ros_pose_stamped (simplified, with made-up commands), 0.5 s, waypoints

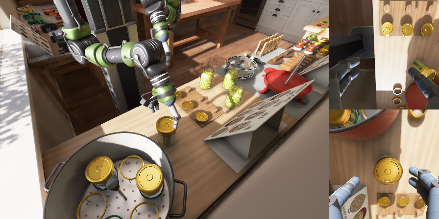R 490 -110 205, 0 -1 -100, -100 -6 0, 95, tips 0 -57 145, 12 55 147, -12 55 147. L 262 52 292, 0 -1 -100, 99 -13 0, 94, tips 0 56 145, 12 -55 146, -12 -55 146. Base. Camera 787 -332 641, -54 41 -73, 62 79 -2
right_pose: {position: {x: 0.4897, y: -0.1096, z: 0.2047}, orientation: {x: 0.730, y: -0.684, z: 0.004, w: 0.004}}
right_gripper: {position: 0.0951}
right_thumb: {thumb_x: 0.0000, thumb_y: -0.0568, thumb_z: 0.1451}
right_index: {index_x: 0.0115, index_y: 0.0554, index_z: 0.1469}
right_middle: {middle_x: -0.0115, middle_y: 0.0554, middle_z: 0.1467}
left_pose: {position: {x: 0.2615, y: 0.0525, z: 0.2921}, orientation: {x: 0.753, y: 0.658, z: -0.004, w: 0.002}}
left_gripper: {position: 0.0939}
left_thumb: {thumb_x: 0.0000, thumb_y: 0.0563, thumb_z: 0.1450}
left_index: {index_x: 0.0115, index_y: -0.0546, index_z: 0.1465}
left_middle: {middle_x: -0.0115, middle_y: -0.0548, middle_z: 0.1462}
base: {forward: 0.0000, left: 0.0000, turn_left: 0.000}

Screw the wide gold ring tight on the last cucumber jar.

right_pose: {position: {x: 0.4801, y: -0.0896, z: 0.1640}, orientation: {x: 0.767, y: -0.641, z: 0.001, w: 0.000}}
right_gripper: {position: 0.0955}
right_thumb: {thumb_x: 0.0000, thumb_y: -0.0570, thumb_z: 0.1451}
right_index: {index_x: 0.0115, index_y: 0.0558, index_z: 0.1468}
right_middle: {middle_x: -0.0115, middle_y: 0.0556, middle_z: 0.1466}
left_pose: {position: {x: 0.2807, y: 0.1401, z: 0.2009}, orientation: {x: 0.564, y: 0.826, z: 0.000, w: 0.001}}
left_gripper: {position: 0.0941}
left_thumb: {thumb_x: 0.0000, thumb_y: 0.0571, thumb_z: 0.1450}
left_index: {index_x: 0.0115, index_y: -0.0547, index_z: 0.1464}
left_middle: {middle_x: -0.0115, middle_y: -0.0545, middle_z: 0.1462}
base: {forward: 0.0001, left: 0.0000, turn_left: 0.000}
